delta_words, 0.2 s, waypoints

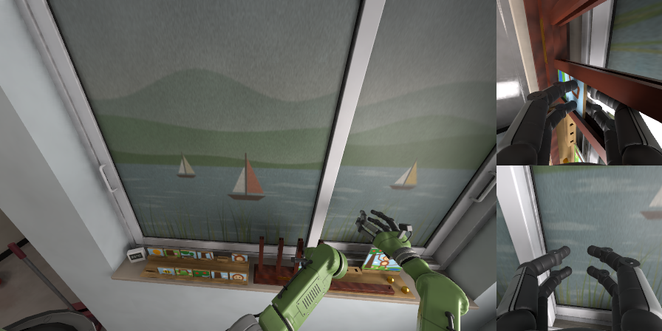R 450 458 472, -5 0 100, 100 0 5, 25, tips 19 -21 146, 18 20 146, -18 20 146, -18 -20 147. L 254 694 453, 4 84 54, 7 -54 84, 7, tips 18 12 147, 18 -10 146, -18 -11 146, -18 11 148. Base. Camera 1721, 0 45 89, 100 0 0

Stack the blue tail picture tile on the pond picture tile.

R right 0 tipaway 0 close 1t500500500i500500500m500500500r500500500 L up 12 near 4 tipaway 0 open 3t500502500i500497500m500497500r500502500 B500500500
